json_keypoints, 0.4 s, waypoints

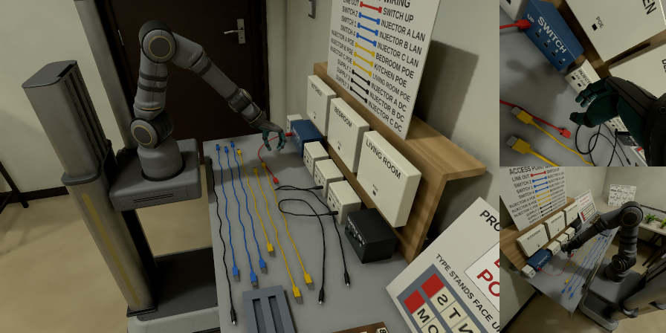R 453 28 857, -1 -14 -99, 100 -7 0, 20, tips 13 23 104, 20 56 105, 5 56 105. Base. Camera 241 -905 1455, 10 81 -58, 98 -17 -7
{"arm": {"points": [453.8, 45.2, 976.1, 433.2, 29.7, 857.2, 473.2, 27.0, 857.4], "thumb": [12.7, 23.0, 104.4], "index": [19.9, 55.7, 105.4], "middle": [5.4, 55.8, 105.0]}, "base": [0.0, 0.0, 0.000]}

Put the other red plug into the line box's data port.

{"arm": {"points": [452.4, 41.2, 977.0, 432.0, 26.2, 858.0, 472.0, 23.5, 858.2], "thumb": [12.7, 22.3, 104.4], "index": [19.9, 55.6, 105.4], "middle": [5.5, 55.8, 105.0]}, "base": [-15.0, -39.5, -0.001]}
